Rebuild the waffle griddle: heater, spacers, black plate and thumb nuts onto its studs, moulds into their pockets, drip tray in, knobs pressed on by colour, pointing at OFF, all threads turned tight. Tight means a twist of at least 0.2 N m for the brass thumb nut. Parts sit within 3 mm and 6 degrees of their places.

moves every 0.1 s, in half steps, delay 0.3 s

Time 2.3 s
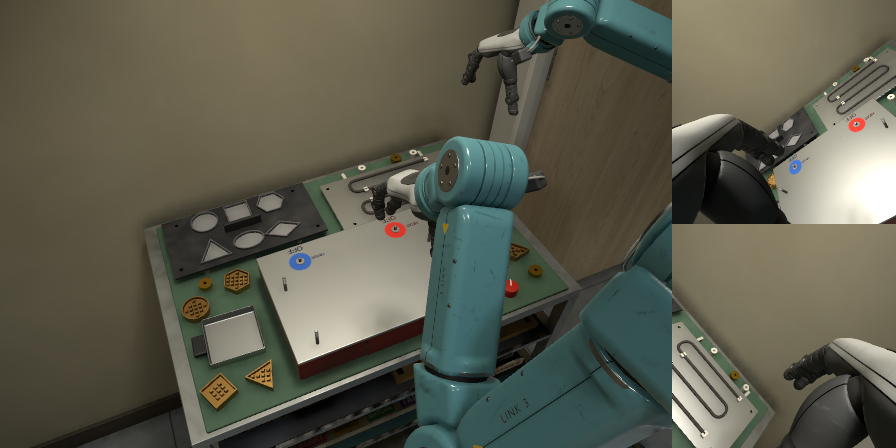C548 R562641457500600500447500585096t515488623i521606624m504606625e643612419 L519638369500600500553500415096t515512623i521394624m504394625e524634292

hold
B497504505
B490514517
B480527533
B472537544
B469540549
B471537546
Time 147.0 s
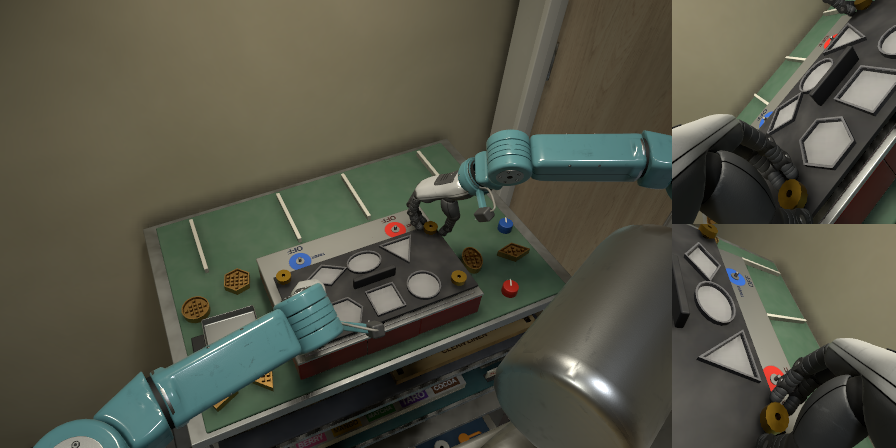C548 R537689421501600499410501545029t514525624i524569625m506568625e629636396 L484689365500600500527500404029t515475624i524431625m506431625e434637292

R503504501500394500500 L500502500500394500500e566448588
R500500500500390500500 L502502499500392500500e582424576
R499498498500392500500 L500498500500392500500e587420559
R499500498500420500500 L500498500500418500500e564448538
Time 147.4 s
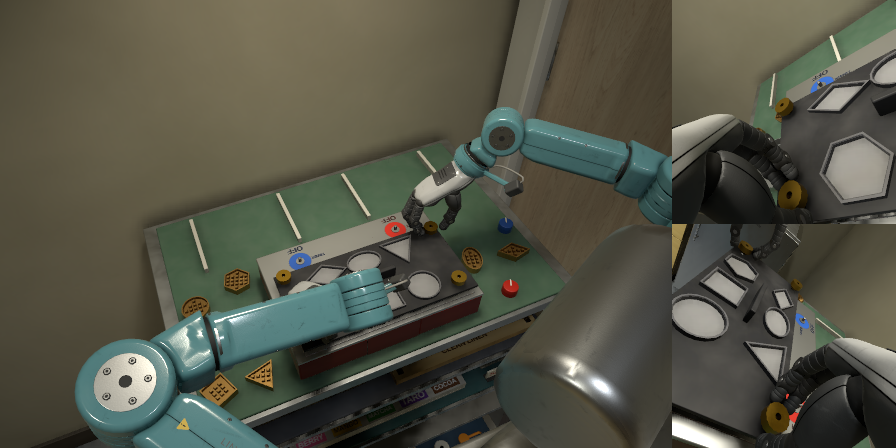C548 R537689421501600499402500479029t515525624i524569625m506569625e624648398 L484689365500600500582500443029t515475624i524431625m506431625e442631310

R498500501502462499500 L500498500500462500500
R500500500
R500500500502498499500 L500500500500500500500
R501500502
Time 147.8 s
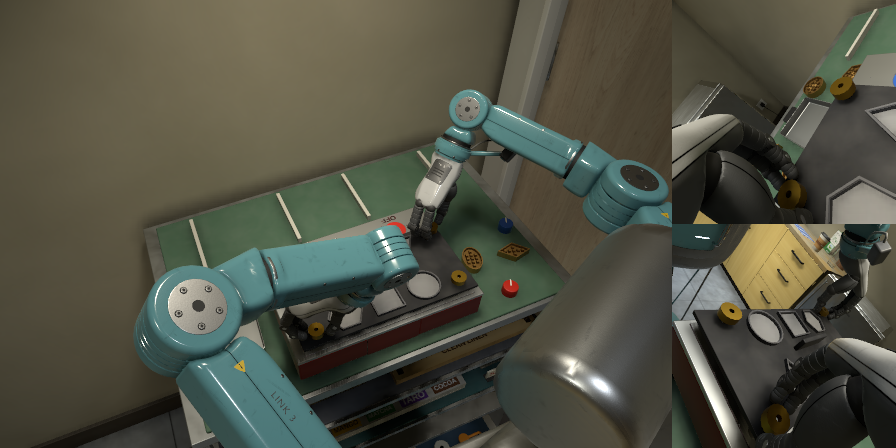C548 R536689421500600499435499424029t515525624i524569625m506569625e603650397 L484689365500600500600500505029t515475624i524431625m506431625e457617323

hold
Rt500499500i500501500 Lt500499500m500501500
Rt500504500i500497500m500496500 Lt500495500i500504500m500505500
R499500498 L498500501
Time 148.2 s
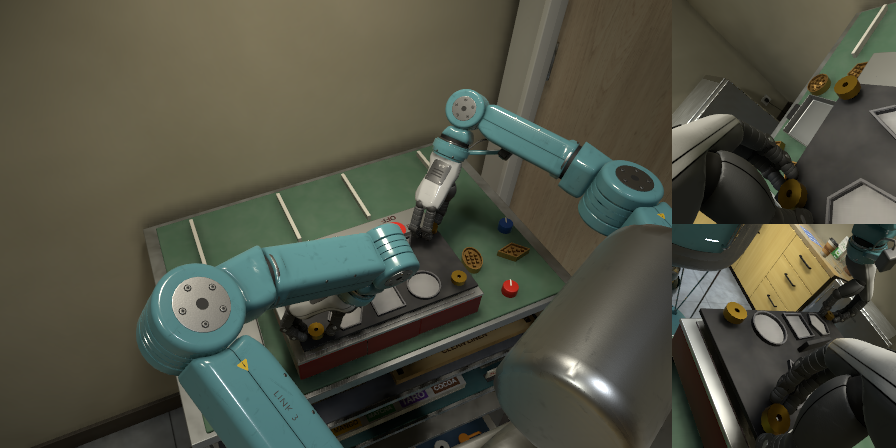C548 R536689421500600499437500423029t515525624i524569625m506569625e601649397 L484689365500600500600500506029t515475624i524431625m506431625e458617323

R499500498502502499500m500496500 Lt500495500i500504500m500505500
R499500498502504499500t500503500i500497500m500496500 L498500501500504500500t500501500i500504500m500504500
R500500500500530500500t500503500i500497500m500496500 L498500501500530500500t500498499i500499500m500501499
R498500501500570500500t500498500m500501500 L498500501502570499500t501490497i499503499m500504498
R501500502500598500500i500497500 L500500500500598500500t502481494i499506498m500506497e450500438
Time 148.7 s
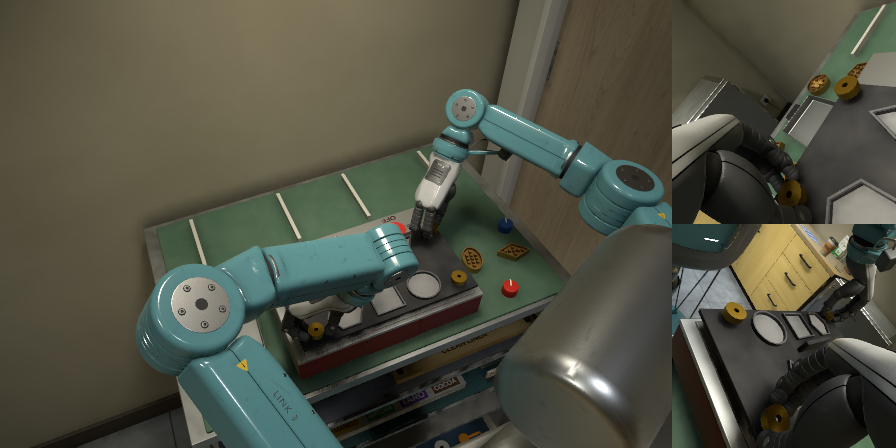C548 R536689421500600500436500423023t515528624i524566625m506565625e602649397 L484689365500600500600500505022t515472625i524435625m506435626e458617323

R502500499501608502500t501507499i499498500m500496499 L501500497500606500500t501477493i499508498m500509497
R500500500501606502500t502516496i499494498m500491497 L499500498500604500500t500479493i499507498
R500500500501600502500t502521494i498491497m500488496 L497500499500600500500t499480494i499507498m499510496e439532408
R498500501501596502500 L497500499500596500500
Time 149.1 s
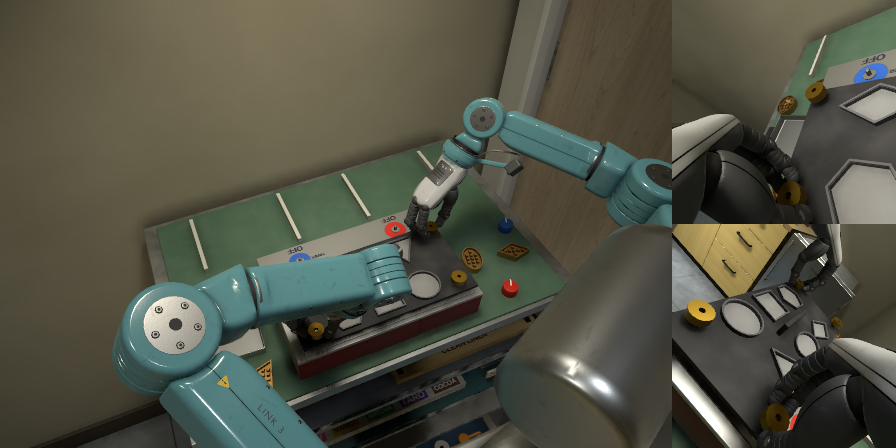C548 R536689421501600500410502456023t515527624i524564625m506565625e616650398 L484689365500600500593500463019t517471624i523437625m506437625e452617316

R500500500501594502500t502519494 L498500501500594500500t498481494
R500498500501594502500e491482499 L496500501500594500500
R499498503501592502500 L496500501500592500500
R499498503501588502500m499489496 L496500501499588498500
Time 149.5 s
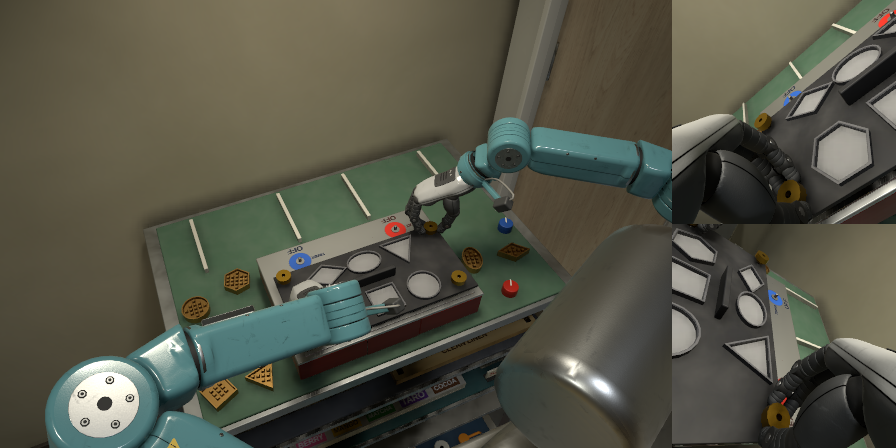C548 R536689420501600501404501528018t515531624i524563625m506563625e629644397 L484689365500600500545500411017t518469624i524437625m506437625e439623298

R499498503501584502500 L496500501501584497500
R499500503501584502500t501513496i499494498m500492497 L497500503501584497500
R501500502500584500500t500513496m500493497e430480497 L497500503500584500500t497481494e494536513
R501500502500588500500t500514496e422474491 L497500503500586500500e495548532
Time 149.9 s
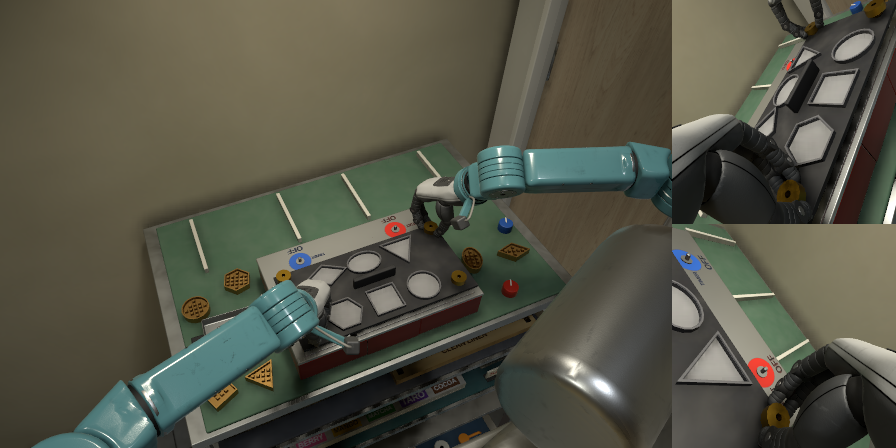C548 R536689420501600500441500581017t515531624i524563625m506563625e624641397 L484689365499600499480499402017t518469624i524437625m506437625e434631285

R501500502500598500500t500513496 L497500503499598498500
R501500502500608500500i499495499e402486480 L499500503499608498500
R501500502500610500500t500514496e398472468 L500500504500612500500t496482494
R500500500502598499500t501517495i499494499m500492497e410464461 L501500504499600498500
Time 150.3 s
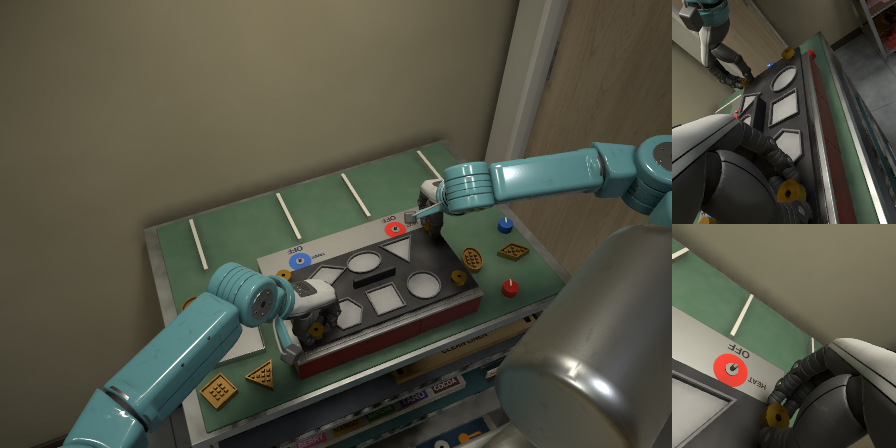C548 R536689420500600500498500600018t516530624i524563625m506563625e610637397 L484689365499600500428499431017t518469624i524437625m506437625e432639287

R500498500502558499500t501519494i499493498m500491496 L501498504499560498500
Rt501520493i499492497m500490496
R503500501500502500500 Lt495482494
L503500501500500500500
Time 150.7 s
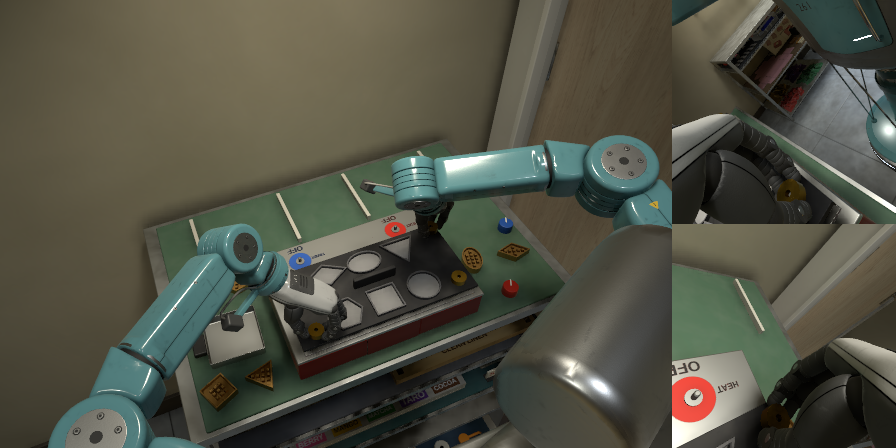C548 R536689420500600500568500574018t515530624i524563625m506563625e590633391 L484689365500600500400500500017t517469624i524437625m506436625e436642302

hold
hold
R503500501500496500500t501513496i499495498m499493497 L502500506500496500500t498488496i499505498m500507497
R503500501499484503500t500503500i500499500m500498500 L505500507498484501500t500497499i500501499m500502499
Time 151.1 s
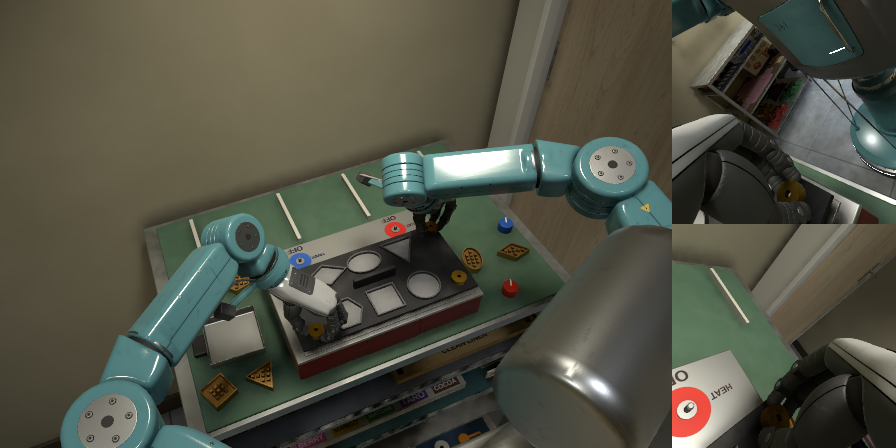C548 R536689420501600500574499567017t515531624i524563625m507563625e588632390 L483689365500600500400500509017t516469624i524437625m506436625e436642304

R503500503499448503500t500499500i500501500m500501500e547480512 L505500507498448501500t500501500i500499500m500499500
R503500503500410500500t500499500i500501500m500502500 L502500506500412500500t500501500i500498500m500498500
R502500499500394500500t500499500i500502500m500503500 L501498502502394499500t500501500m500497501
R502502499500392500500t499499499i500503500m500503500e600496520 L502500499500392500500t500501500i500498500m500496500
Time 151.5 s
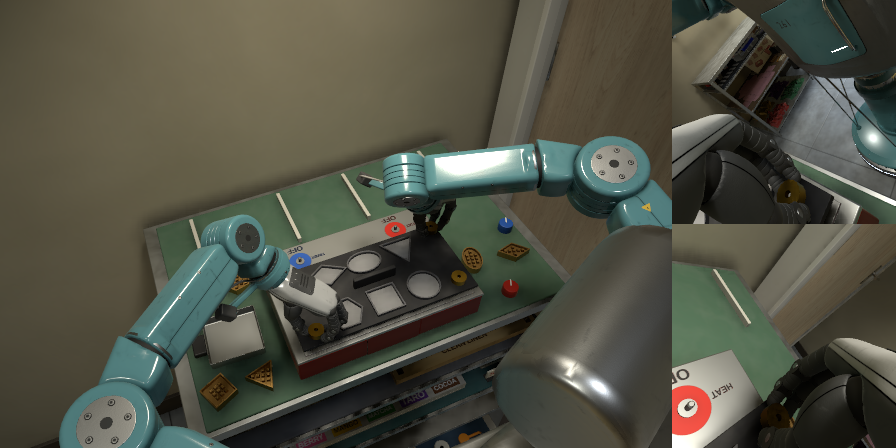C548 R536689420501600500573499569018t515530624i525563625m506563625e589632390 L484689365500600500400500508018t515469624i524437625m506436625e436642304

R500500500501396502500t499498499i500504500m500503500 L503498501499400498500t501503500i500497500
R500498500501402502500i500502500e589506509 L502498499501406497500
R500498500500408500500 L502498499502410499500t501502499i500499500e501478480
R500500500500410500500m500502500 L500500500502410499500t501500499
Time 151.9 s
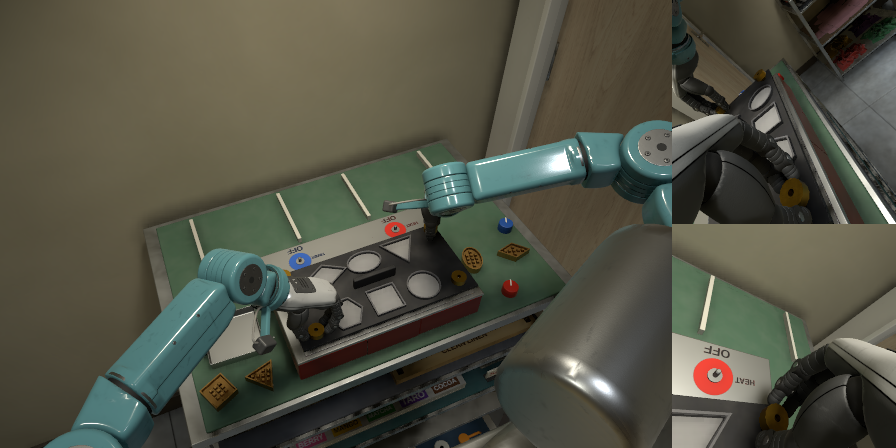C548 R537689421500600500511500599024t516527624i525565625m506566626e606629394 L484689365499600499420499440024t515473625i524435625m506434626e432641289

R499500498499410503500t500500501i499501501e539516502 L501498502500410500500t500500499e506486526
R500502500499410503500e548532503 L501500502499410498500t499500500i499499500
R501498502501412502500 L499500503502412499500m501500500
R503500501501412502500 L499498503502412499500i500499501
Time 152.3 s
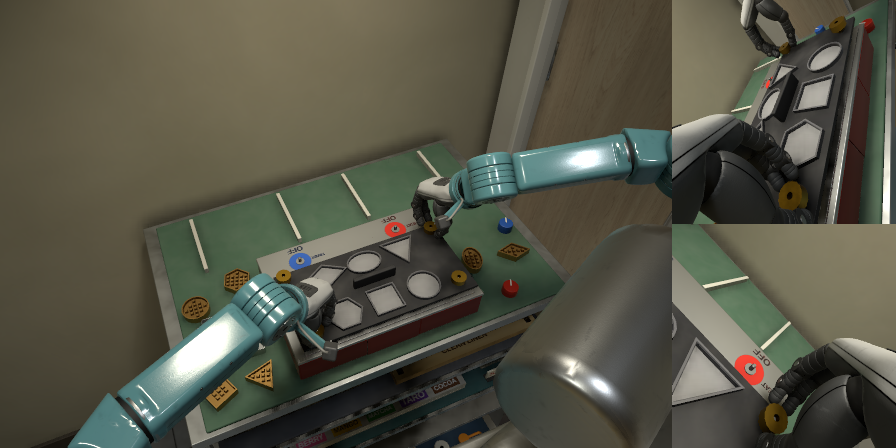C548 R536689421501600500446500584027t515525624i525567625m506568625e623631395 L484689365499600500474500404028t516475624i524432625m506432625e432637285

R500500500500412500500e495556510 L501500502500412500500
R498500501502410499500e473574514 L501502502500410500500e544464592
R500502500502402499500 L500500500500402500500e554464591
R503502501500394500500 L500500500500394500500e566458588
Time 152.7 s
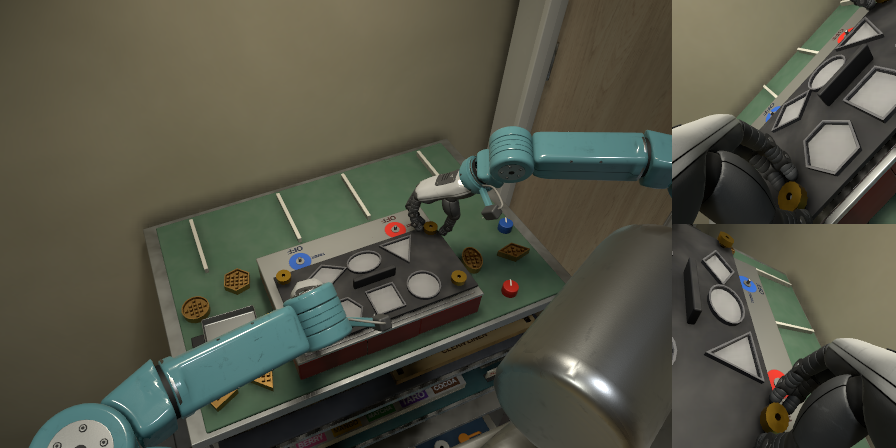C548 R537689420500600500406500535029t515525625i524568626m506569626e630638396 L484689365500600500537500407029t515475624i524432625m506432625e436633297

R500500500500390500500 L500500500498392501500e579442577
R498502501500392500500 L500500500498394501500e580436559
R497500499503422501500 L500498500501424502500e559454535
R499498496502464499500 L500498500503466501500
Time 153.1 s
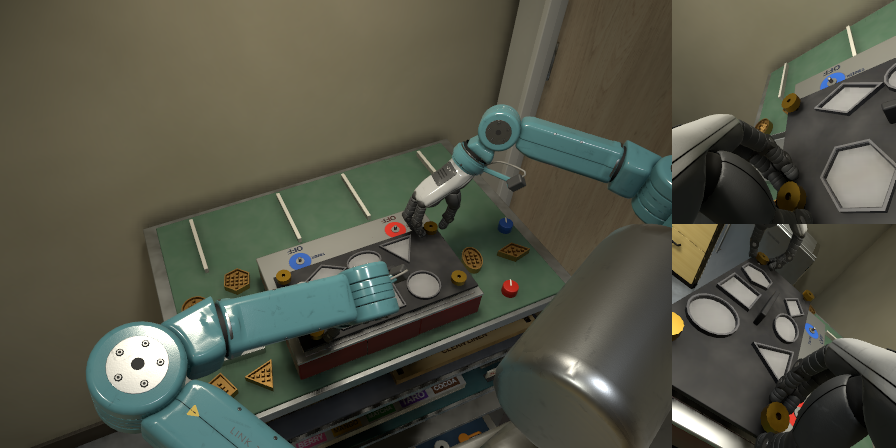C548 R537689421500600500403500476029t515525625i524568626m506569626e620649398 L484689365500600500583500444029t515475624i524431626m507432625e446626315

L500500500500492500500
R501500502
hold
Rt500502500i500498500m500498500 Li500502499m500501500
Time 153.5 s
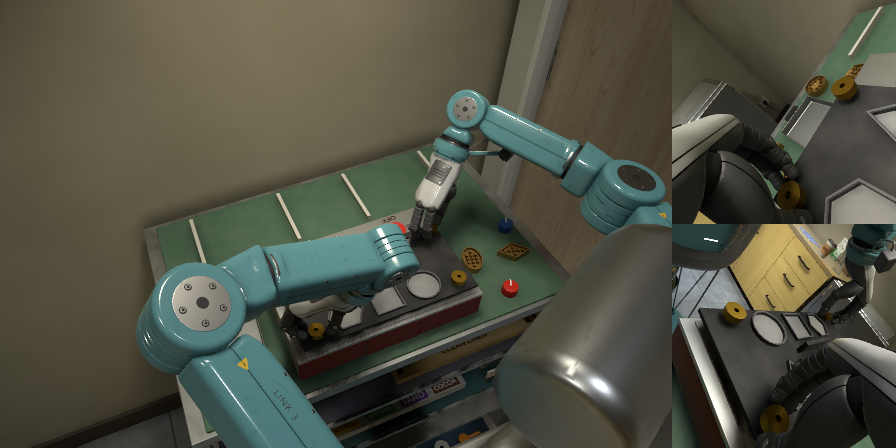C548 R536689420499600499437499422029t515525625i524568626m506569626e602649397 L484689365499600500600501505029t515475624i524431626m507432625e458616323

R500500500t500506500i500494500m500495500 L501500497502500499500t500496500i500506499m500505500
Ri500494500m500495500 L499502496i500505500
R498502501502502499500t500505500i500495500m500494500 L499502496502502499500m500505500
R498500501502504499500t501505499i500497499m500498499 L499500498500506500500t500497500i500503500m500499500
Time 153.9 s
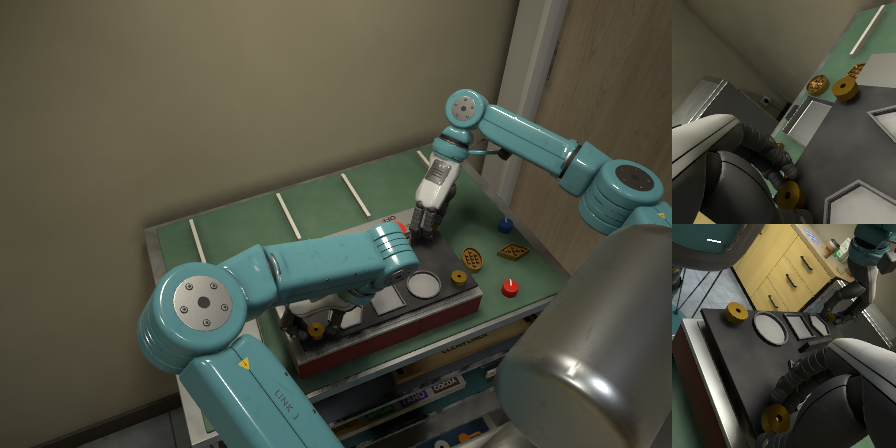C548 R536689421500600500437500422028t515526625i524568626m506569625e601649397 L484689366500600499600500505028t515475624i524432625m507432625e458617324

R500500500500534500500t501513496i499494498m500495498 L500500500500534500500t500496499i499502499m500502499
R501502502500574500500t502520493i498491496m500493496 L500502500500574500500t501488497i499505498m499506498
R500500500501600502500 L500500500500598500500t501483495i498507498m499509497e448504436
R500500500501608502500i498489496m499492496 L499500498500606500500t501486496i499506498m500507497
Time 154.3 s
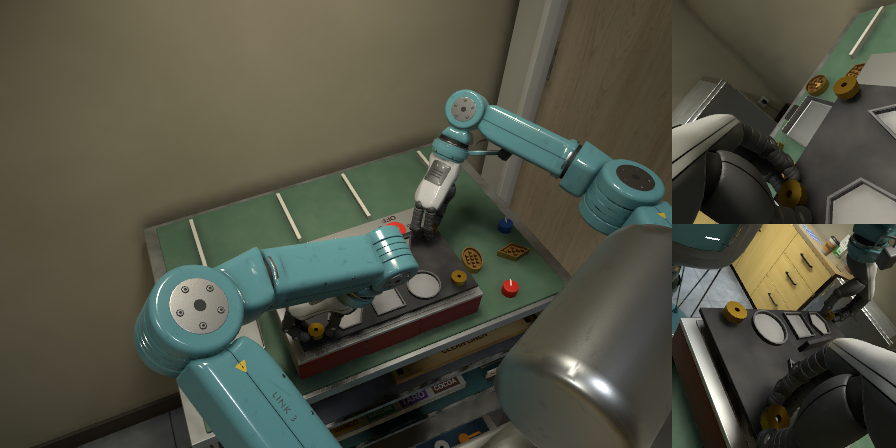C548 R536689421500600501436501423020t515529625i524563626m506564626e602649397 L484689365500600500600500503021t515472624i524436626m507436625e457617323

R500498500501604502500t502518494 L499500498500604500500t501484495i499508498m500508497e438520410
R498498501499598503500 L499500498500600500500t501482494i499509497
R498498501499596503500 L500500500500596500500
R498498501499596503500 L498500501500594500500m500509496
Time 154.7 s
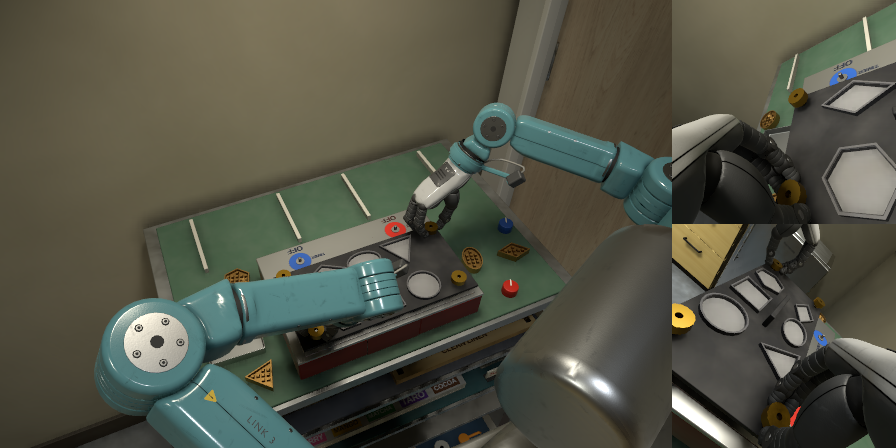C548 R537689421501600501403501476018t515531624i524564625m506564625e622649398 L484689365500600500583500444018t516470624i524437625m506437625e448618311

R498498501501594502500 L498500501500592500500t500483495e469538424
R499498503501592502500 L500500500500590500500
R499498503501588502500 L500500500500586500500
R499498503500586500500 L498500501500584500500
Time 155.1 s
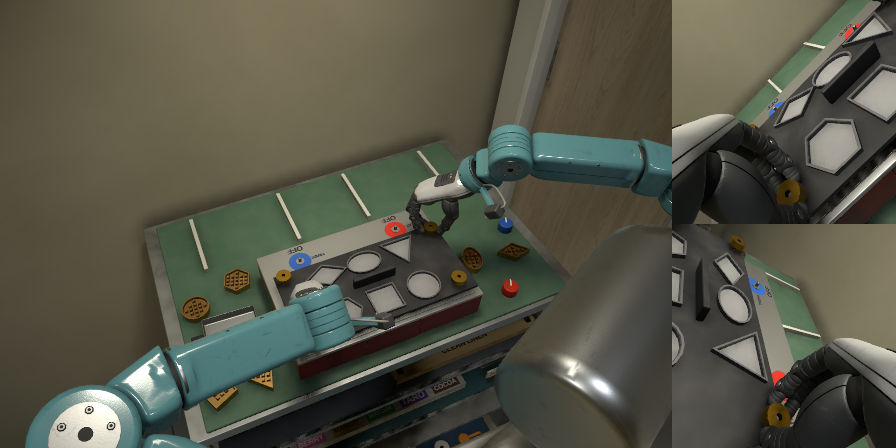C548 R536689420501600500410501544017t515531624i524563625m506563624e629642397 L484689365500600500526500403018t516470624i524437625m506437625e437626293

R499498503500586500500 L498498501502584499500e490538495
R499498503500586500500 L500498500503584501500e491548516
R501498504500588500500 L500500500501588502500e496554536
R501498504500600500500 L501500502499600503500
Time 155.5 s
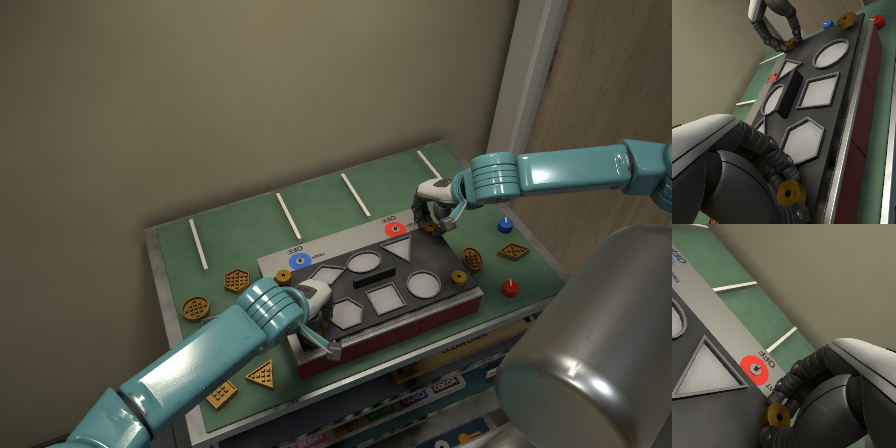C548 R536689420500600500454500589017t515531624i524563625m506563624e621638397 L484689365500600499464500407018t515470624i524437625m507437625e433632284

R501500502500610500500e399498481 L500500500500610500500
R501500502499614498500t502520493m500494498e394484470 L500500500500614500500
R501498502499596498500e409470464 L501498502500598500500
R502498499501554497500 L503498501500556500500
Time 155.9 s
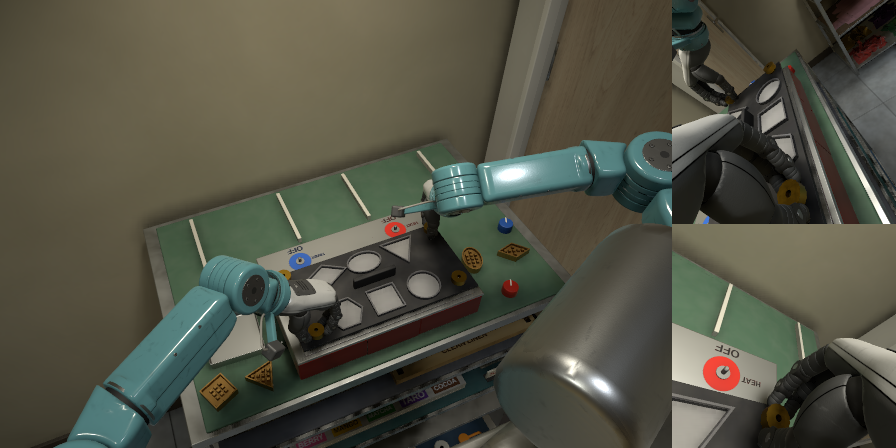C548 R536689420500600500508500600017t515530624i524563625m506563624e605636396 L484689365500600500421500439018t515470624i524437625m507437625e432642290

R502498499500520500500
hold
R503498501500500500500
R503498501500498500500t502512497i499494499m500496499 Lt501489497i499505499m499505498
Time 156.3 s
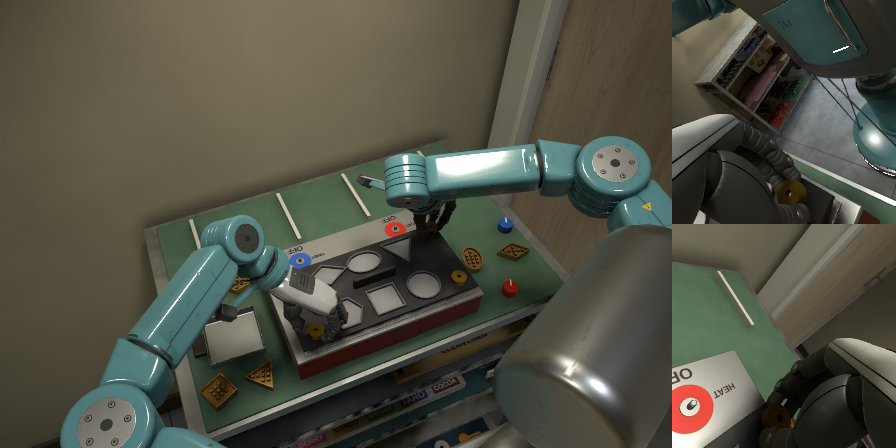C548 R536689421500600501573499569017t514531624i524562625m506563625e588632390 L484689365501600500400501509018t515470624i524437625m507437625e436644305

R504498500500494500500t500502500i500499500m500499500 L502498499501494502500t500498500i500501500m500501500
R504498500498476501500t500499500i500501500m500501500 L503498501501476502500t500501500i500499500m500499500
R504500500497438499500t500499500i500502500m500502500 L500500500501436502500t500501500i500498500m500498500
R504500500497406499500t499499500i500502500m500503500e582476518 L500500500503404501500t500501500i500497500m500497500
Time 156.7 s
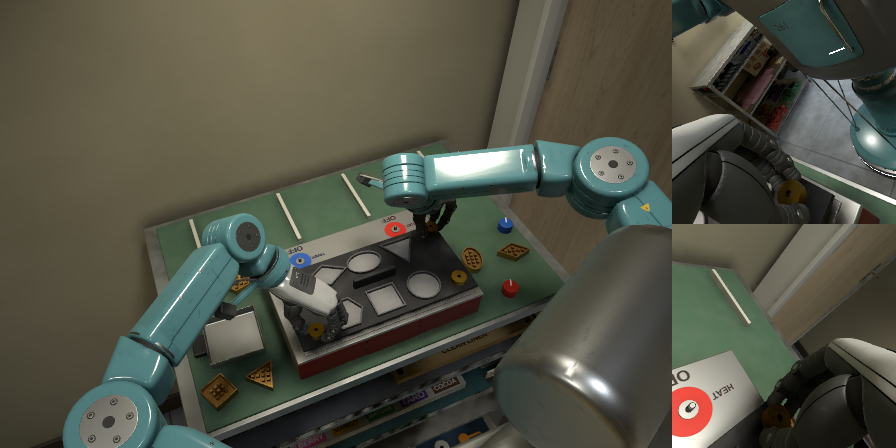C548 R536689421500600501573500568018t514531624i524563625m506564625e588633390 L484689365500600500400500510018t515470624i524437625m507437625e436644305

R504500499500392500500t499499499i500503500m500503500 L499500498502394499500t500502500i500497500m500497500
R502500499500392500500t499499499i500503500 L502498499501396497500
R500502500498400501500 L502500499501402497500i500498500m500498500
R499500498498406501500e585510508 L500500500501408497500t501501500e500480468
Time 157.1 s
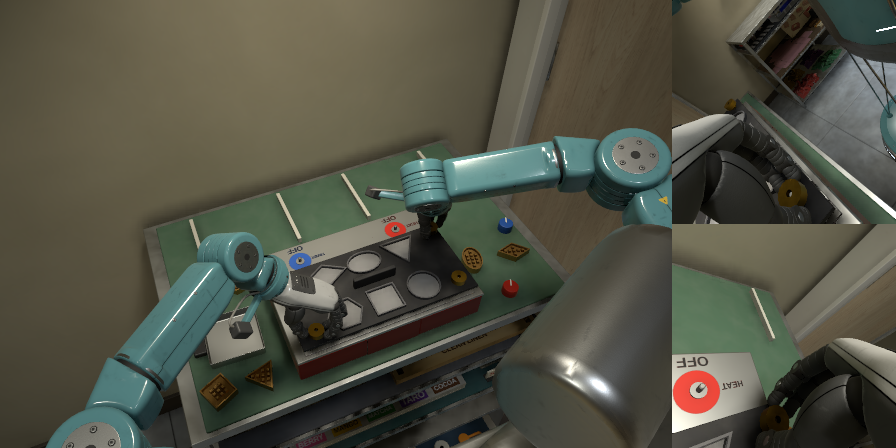C548 R536689421500600500542500591023t515526625i524564625m506565625e598630393 L484689365498600500405499469023t515472624i525435625m506434625e433643295

R499500498498408501500t500499500m500501500 L500500500501410497500t501501500
R502500499500410500500t501499500i500501500 L500498500502410499500i499499500
R500502500501410502500e539518502 L501500502500408500500e505496535
R500500500499410503500i500501500m501501500 L499498503501408497500
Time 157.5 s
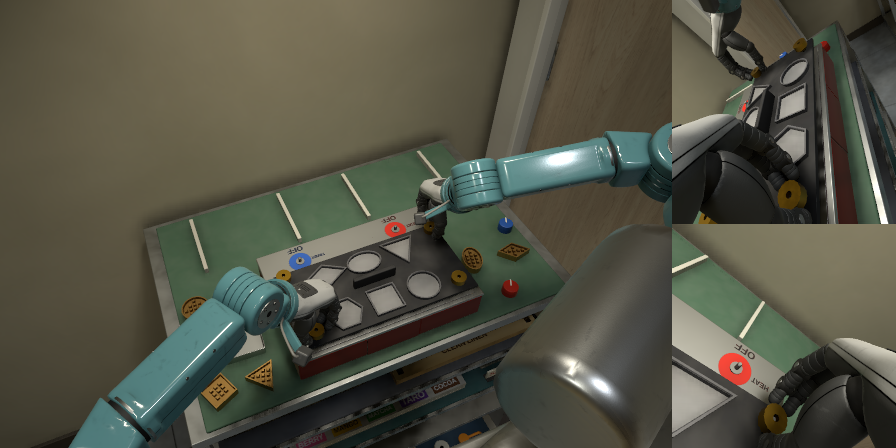C548 R537689421501600500471500596027t514526624i524567625m506567625e617630395 L484689365499600500448500414027t515474624i525433625m506432625e432641284

R501498502498410501500 L499500503501410497500
R503500501500412500500 L501500502502410499500
R500500500501410502500e487564511 L501500502500410500500e537464591
R500500500500406500500e466578513 L501500502500406500500e548458593
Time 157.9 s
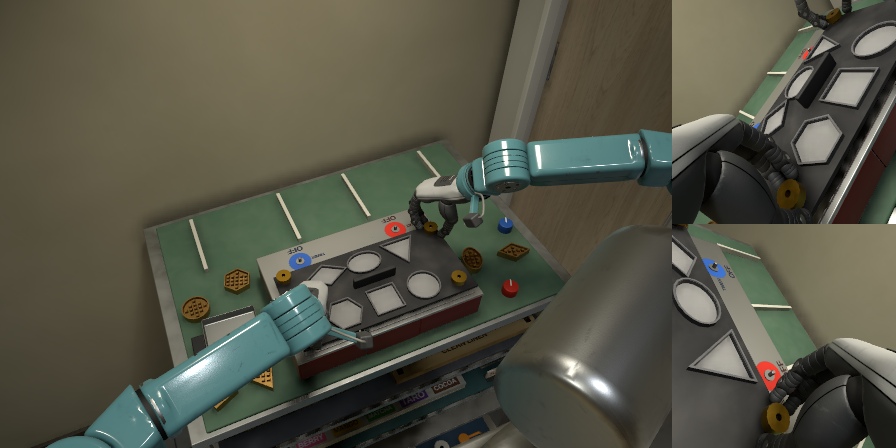C548 R536689420500600500418501558028t515525624i524568625m506568625e628634396 L484689365499600500511500401028t515475624i524432625m506432625e433639290

R500502500500398500500 L500500500499398498500e561454592
R501504502500392500500 L500502500499392498500e575436583
R498500501503388501500 L500500500500390500500e586418568
R499500498501400502500 L500498500501402502500e580434553
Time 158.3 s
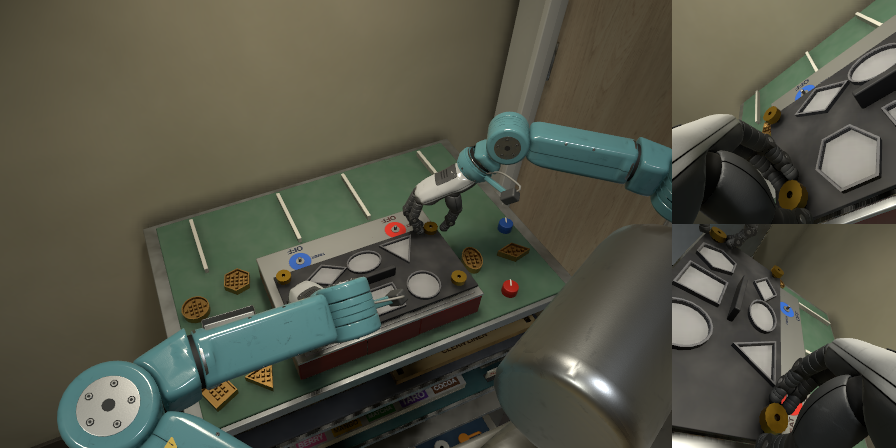C548 R537689421500600499400500497029t515525624i524568625m507569625e626647398 L484689365500600501570501428028t515475624i524432625m506432625e440632308

R499500498500440500500 L500498500500440500500
hold
L499500498500498500500
hold
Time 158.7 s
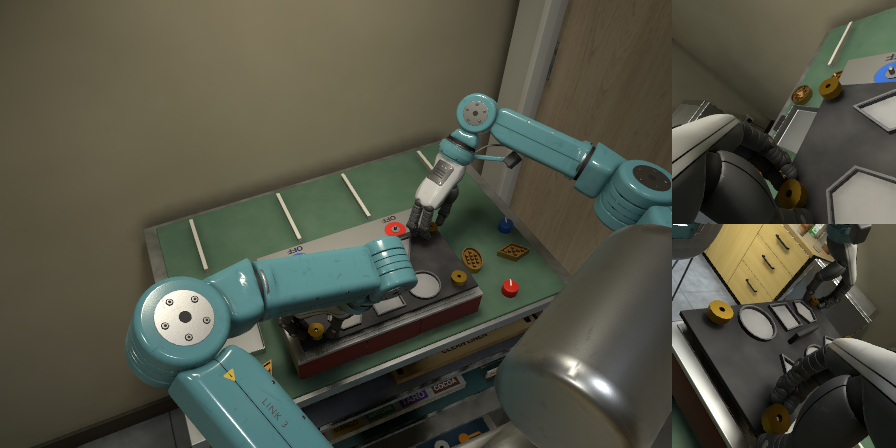C548 R537689421499600499425499434029t515525624i524568625m507569625e605650397 L484689365500600501599501488028t515475624i524432625m506432625e456618322

hold
R498500501502500499500i500499500 L500502500499500498500t500499500m500501500
R498502501504500499500t500504500i500495500m500496500 L500502500t500495500i500504500m500505500
R498502501502502499500 L500502500499502498500
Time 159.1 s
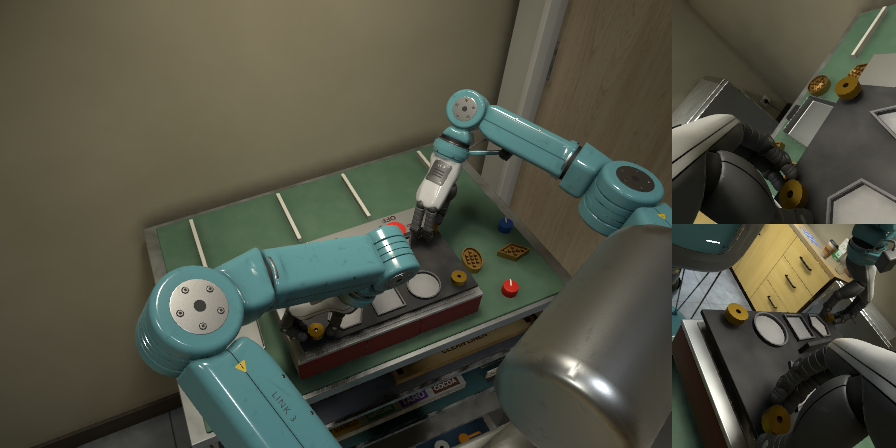C548 R537689420500600499437499422029t515525624i524568625m507569625e601650397 L484689365499600501600501505028t515475624i524432625m506432625e457617323

R498500501500512500500i500495500m500496500 L498502501500512500500t500495500i500504500m500505500e497494493
R499500503500546500500t500503500i500496500m500496500 L498500501500546500500t500501500i500504500m500504500
R501500502502584499500t500501500i500499500m499500500 L500500500500584500500t500495499i500501500m500501500
R502500499501604502500t501505499i499497499m500498499 L500500500500602500500t500487496i499504499m500504498e446506433
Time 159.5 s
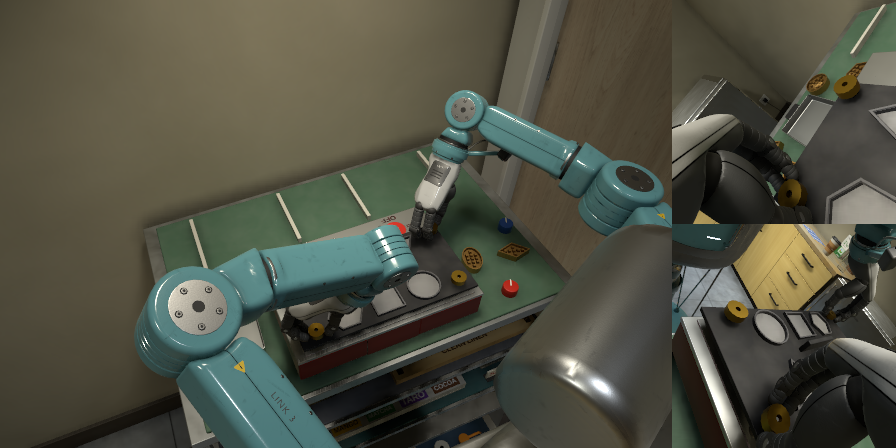C548 R536689421500600501437501423023t515527624i524565625m507566625e601650397 L484689365500600500600500505022t515472624i524434625m506435625e457618323

R500500500501608502500t501510497i498494498m500496498 L500500500500606500500t501479493i499507497m500507496
R500500500501604502500t502516495i498491497m500493497e573472494 L500500500500602500500t501479493i499508497m499508496
R500498500501598502500t502517495i498490497m499492497 L498500501500598500500t501479493i499509497m499509496
R500498500500594504500t502517495i498490497 L499498503500594500500e450538410
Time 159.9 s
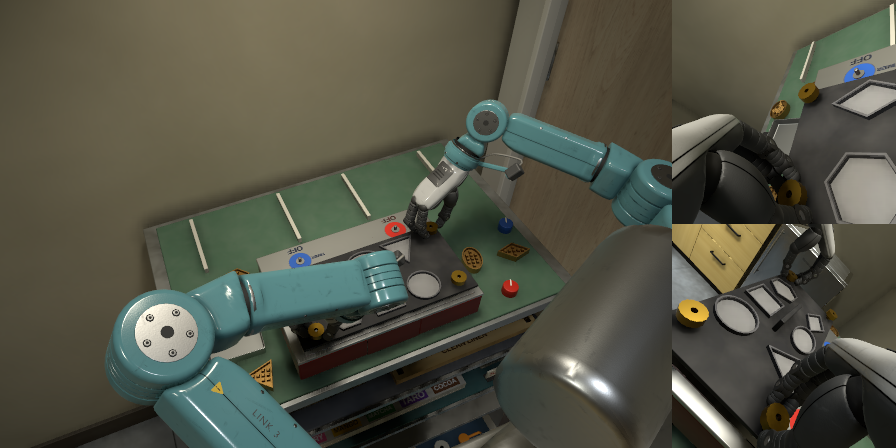C548 R536689421501600501407502463021t515528624i524564626m506565625e618650398 L484690365501600500590499456020t516471624i524436625m506437625e450618314

R498500501499594503500e505476496 L498498501502594499500t500480494m500509497
R498498501501594502500 L498498501502592499500
R499498503501590502500 L498500501500590500500
R499498503501586502500 L501500502500586500500
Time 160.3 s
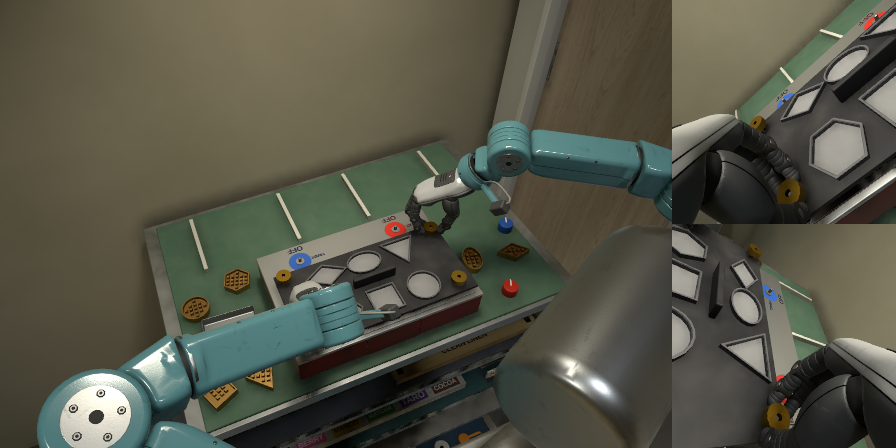C548 R536689421502600501403501525018t515530624i524563625m506563624e629644397 L484690365500600499546499411017t516469624i524437625m506437624e438625296

R499498503501584502500t502516495i499491497 L501500502500584500500
R501498502500584500500 L499500503500582500500e494530507
R501498502500584500500t503517494e428482496 L501500502500584500500e491542521
R499500503500592500500e415480490 L501500502500592500500e496546540
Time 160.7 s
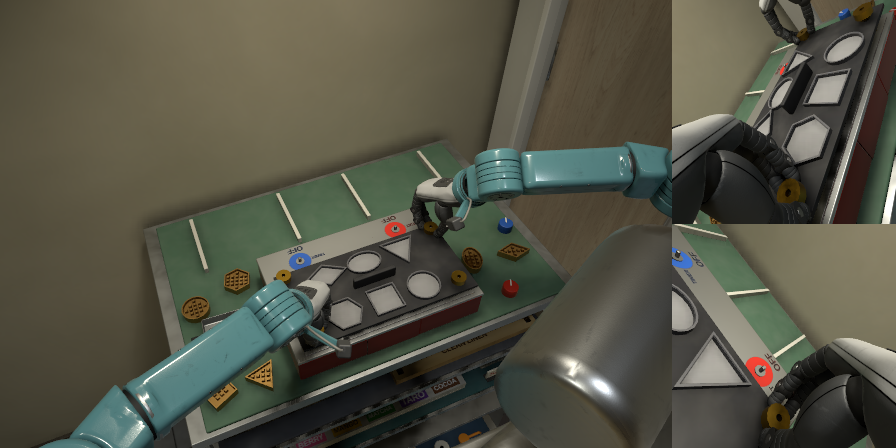C548 R536689420501600500445500584018t515530624i524563625m506563624e623641397 L484690365500600500474500403017t516469624i524437625m506437625e433632284

R501500502500604500500t502511497i498494498m501496499 L501500502500604500500
R501500502500610500500t502513496i498493498m501496498e396482475 L501500502500610500500
R500500500500612500500t502516495i498492497m500495497e396466463 L501500502500614500500
R500498500502584499500t502518494i499491497m500493497e420466464 L502500499500586500500
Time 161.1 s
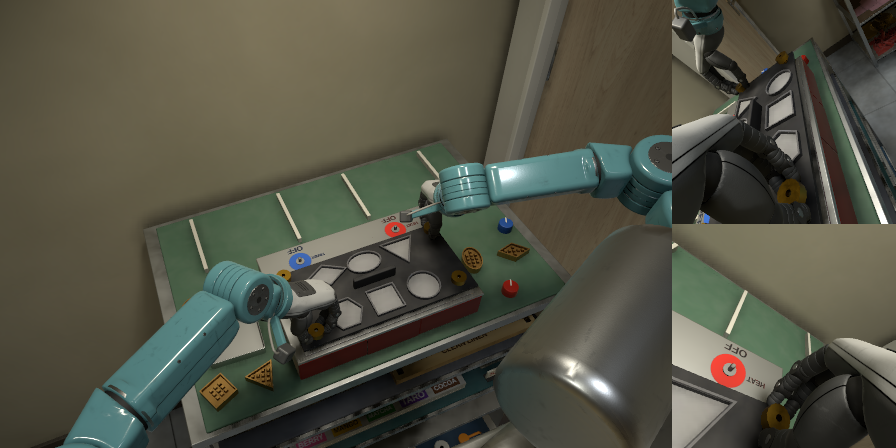C548 R536690421500600500505500600018t514530624i524562625m506563624e608638397 L484690365500600500423500436017t516469624i524437625m506437625e432640288

R500498500502540499500 L503500501500542500500
Rt503519494i498489497m500492497
Rt503516496i498491498m499493498
R501498502500500500500t503512497i498493498m499495498 L502500499t499481493
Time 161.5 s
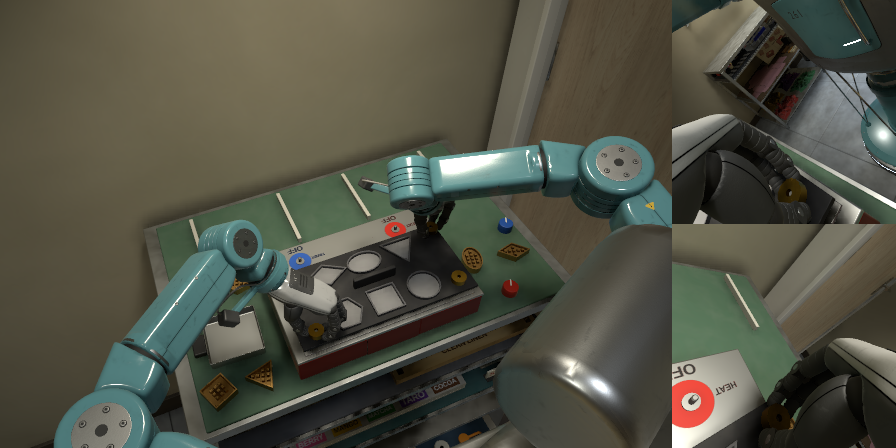C548 R536690421501600500571500571018t514530623i524562625m506563624e589633390 L484690365501600500400501504017t516469624i524437625m506437625e436643303

R503498501500498500500t501506499i500496499m500497499 L502500499499500503500t499491497i499504499m500504498
R503498501499494503500t500500499i500500499m501500500 L504498499499496503500t500501500i500499500m500500501
R503498501499466503500t500500499i500501500m501501500 L504498499499466503500m500499500
R501498502500424500500t500499500i500502500m500502500 L502498499499424503500t500501500i500498500m500498500
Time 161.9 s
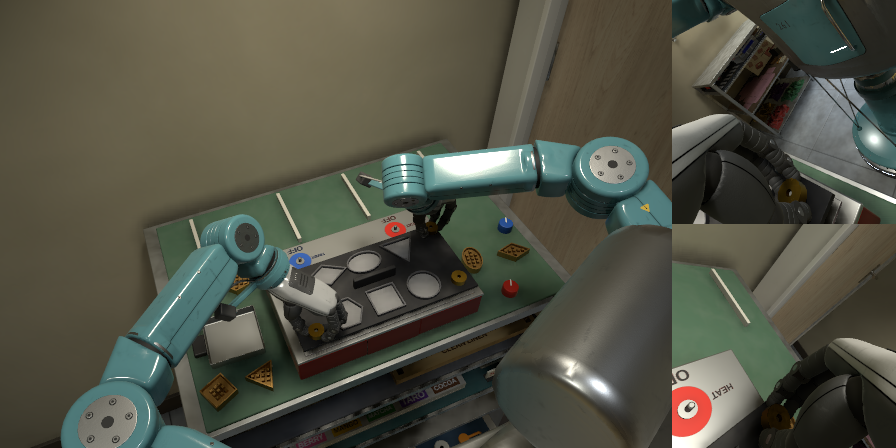C548 R536689421501600501574499568018t514530624i524562626m506563625e588632390 L484690365501600500400501509017t516469624i524437625m506437625e436643304

R499498498500398500500t500499500i500503500m500503500e586478518 L501500497499400503500t500501500i500497500m500497500e479488422
R501500497500392500500i500503500m500503500 L501500497500394500500t501502500i500496500m500496500
R502500499500396500500 L502500499502398499500t501503500i500497500m500496500
R500500500500402500500i500503500e588508511 L500500500502404499500i500499500
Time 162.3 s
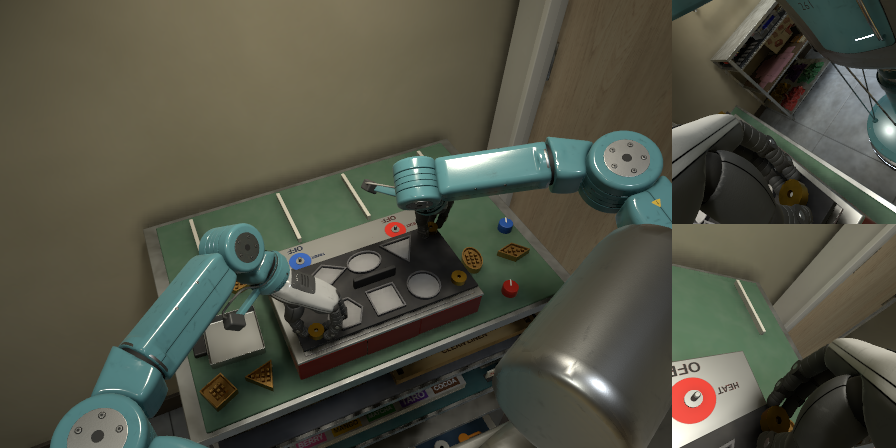C548 R536689421500600500553500585022t515527624i524563625m507564625e595631392 L484689365499600500402499482022t516472625i524435625m506436625e434643299

R500500500500408500500m500501500 L500500500502408499500t499502500
R502500499500412500500m500501500 L500500500502410499500e504478494
R500502500498412501500t500499500i500501500 L501500502500410500500t499500500
R500502500498410501500m500501500e554524501 L501498502500410500500i500499501e506488538
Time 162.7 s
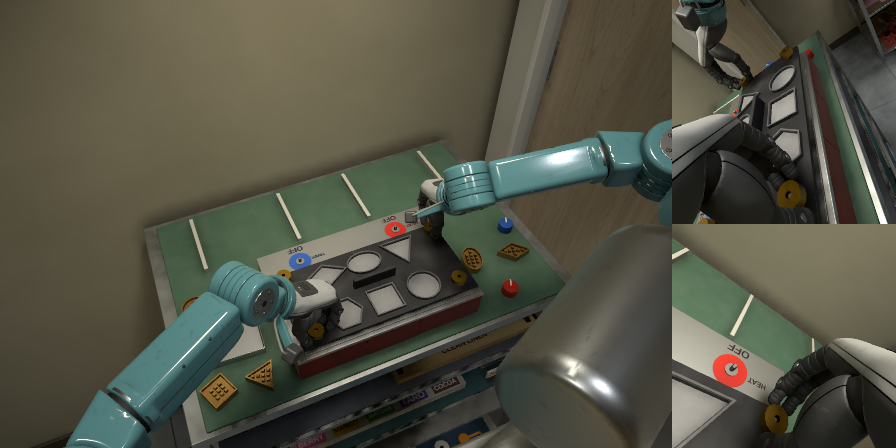C548 R536689421500600500481500598025t514526624i524566625m507567625e614630395 L484690365498600499439498421028t517475625i524432625m506432625e432640286

R501500502500410500500 L499498503502410499500
R501498502500412500500 L498500501502410499500
R501500502500412500500 L501500502502410499500
R500500500501410502500t501499500e483566511 L503500501500410500500e544460586
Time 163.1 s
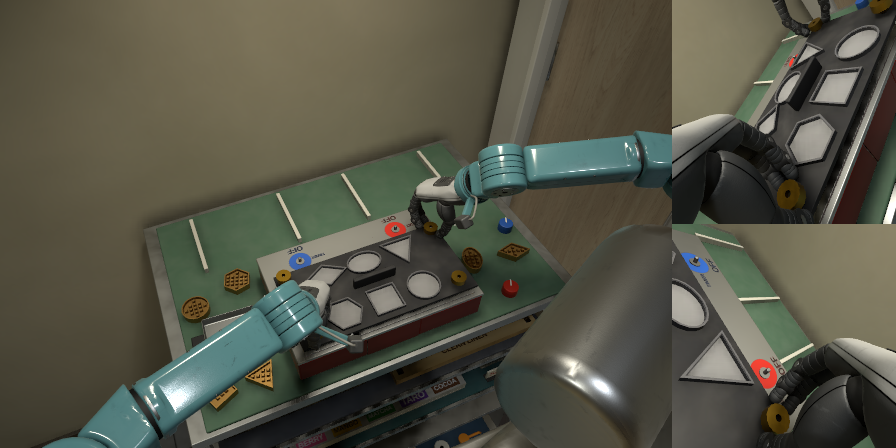C548 R536689420500600500426500567027t514526624i524568625m507568625e627634396 L484689365499600499499499400029t516475625i524432625m506431625e433636288

R500502500500404500500e457572512 L501500502500406500500
R502504499500396500500 L500500500501396502500e565454591
R500502500502390499500 L500504500500390500500e581440583
R498498501502388499500 L500500500501388502500e587428565
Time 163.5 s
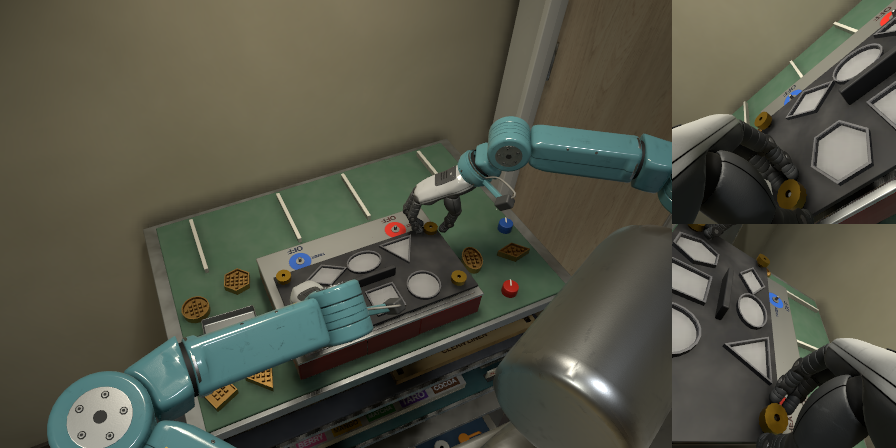C548 R536689421500600500400500509028t514525624i524568625m507568625e628644397 L484689365500600499560500420029t516475625i524431626m506431625e439631304

R499498498500410500500 L499500498501412502500e570444542
R497500499500454500500 L498500501501456502500
R500500500
hold
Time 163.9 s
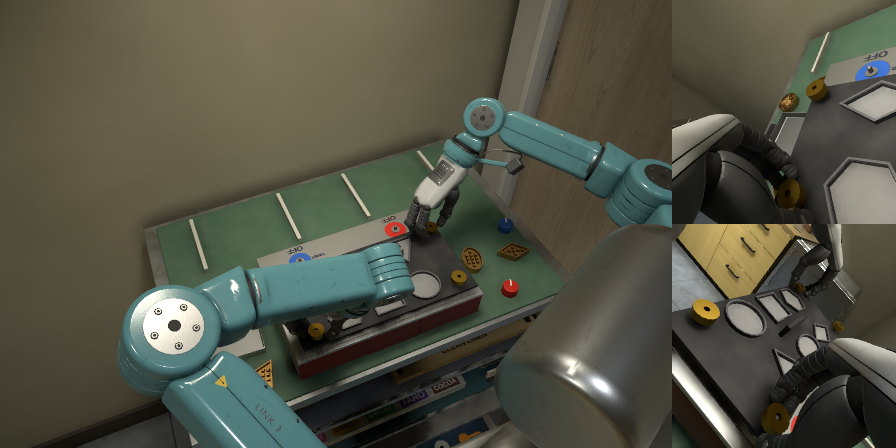C548 R537689421500600500422500437029t515525624i524568625m507568625e609650398 L484690365499600499599500485029t515475625i524431626m506431625e454619321

R501500502502500499500
L500500500
R500500500
Rt500504500i500496500m500496500 L500500500501500497500t500494500i500507500m500505500
